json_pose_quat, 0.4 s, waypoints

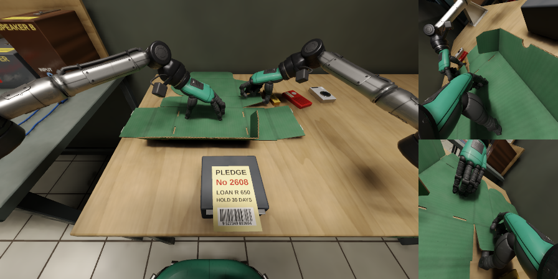R 711 -169 11, 6 14 -99, 38 91 15, 28, tips 16 17 107, 16 77 108, 6 43 74, -10 40 66, -21 39 59. L 610 18 13, 8 -3 -100, 0 100 -3, 96, tips 11 13 122, 21 -103 125, 3 -104 124, -12 -104 122, -28 -102 103. Base. Head 0 30. Camera 234 0 332, 65 0 -76, 0 -100 0
{"right": {"position": [0.711, -0.169, 0.011], "rotation": [0.015, 0.193, 0.978, 0.075], "gripper": 0.028, "thumb": [0.016, 0.017, 0.107], "index": [0.016, 0.077, 0.108], "middle": [0.006, 0.043, 0.074], "ring": [-0.010, 0.040, 0.066], "little": [-0.021, 0.039, 0.059]}, "left": {"position": [0.610, 0.018, 0.013], "rotation": [0.040, -0.003, 0.999, -0.014], "gripper": 0.096, "thumb": [0.011, 0.013, 0.122], "index": [0.021, -0.103, 0.125], "middle": [0.003, -0.104, 0.124], "ring": [-0.012, -0.104, 0.122], "little": [-0.028, -0.102, 0.103]}, "base": [0.000, 0.000, 0.000], "head": [0.001, 0.518]}

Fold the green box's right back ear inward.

{"right": {"position": [0.714, -0.133, 0.042], "rotation": [0.014, 0.193, 0.978, 0.075], "thumb": [0.016, 0.017, 0.106], "index": [0.016, 0.078, 0.108]}, "left": {"position": [0.609, 0.020, -0.009], "rotation": [0.028, 0.000, 1.000, -0.006], "gripper": 0.086, "thumb": [0.015, 0.008, 0.124], "index": [0.021, -0.102, 0.125], "middle": [0.004, -0.103, 0.125], "ring": [-0.013, -0.104, 0.122]}}
